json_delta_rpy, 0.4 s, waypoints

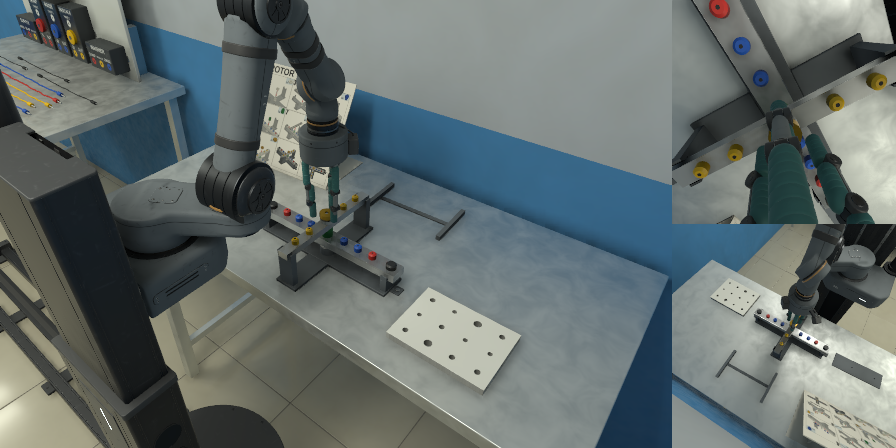R 399 -108 129, 0 -2 -100, -97 -25 1, 43. Base. Camera -274 -706 777, 61 51 -61, 64 -77 -1

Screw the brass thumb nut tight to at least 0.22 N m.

{"arm": {"position": {"x": -17.6, "y": 0.5, "z": 57.3}, "rotation": {"roll": 0.0, "pitch": -0.5, "yaw": 0.5}, "grip": 0.55}, "base": {"forward": 0.0, "left": -0.2, "turn_left": 0.0}}
